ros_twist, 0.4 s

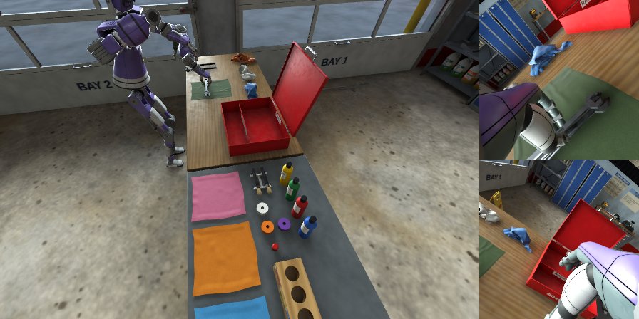R 409 -413 1265, 0 0 -100, 100 0 0, 96, tips 15 -12 123, 21 106 124, 4 106 125, -13 107 122. L 476 -69 900, 1 4 -100, -98 21 0, 6, tips 15 -34 124, 20 -56 125, 4 -54 125, -13 -50 121. Base. Camera 578 -1569 1734, 6 64 -76, 99 -12 -2

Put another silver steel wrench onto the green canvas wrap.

right_twist: {linear: {x: 0.000, y: 0.000, z: 0.000}, angular: {x: 0.00, y: 0.00, z: 0.00}}
right_gripper: {position: 0.096}
right_thumb: {thumb_x: 0.000, thumb_y: 0.000, thumb_z: 0.000}
right_index: {index_x: 0.000, index_y: 0.000, index_z: 0.000}
right_middle: {middle_x: 0.000, middle_y: 0.000, middle_z: 0.000}
right_ring: {ring_x: 0.000, ring_y: 0.000, ring_z: 0.000}
left_twist: {linear: {x: 0.000, y: 0.000, z: -0.008}, angular: {x: 0.00, y: 0.00, z: 0.00}}
left_gripper: {position: 0.000}
left_thumb: {thumb_x: 0.000, thumb_y: 0.000, thumb_z: 0.000}
left_index: {index_x: 0.000, index_y: 0.000, index_z: 0.000}
left_middle: {middle_x: 0.000, middle_y: 0.000, middle_z: 0.000}
left_ring: {ring_x: 0.000, ring_y: 0.000, ring_z: 0.000}
cmd_vel: {linear: {x: 0.000, y: 0.000}, angular: {z: 0.000}}
